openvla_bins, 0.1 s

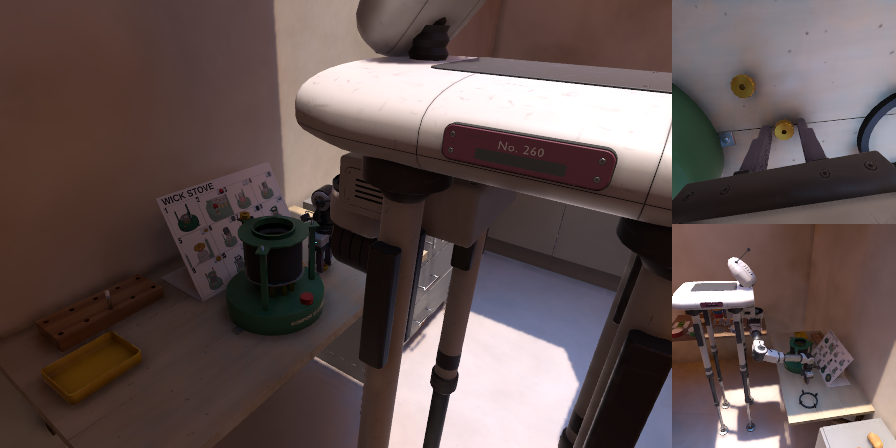R -37 126 1361, -3 90 44, 50 -37 78, 36. Base. Camera 725, 3 -90 -44

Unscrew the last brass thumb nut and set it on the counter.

128 117 122 128 134 131 83 128 128 128
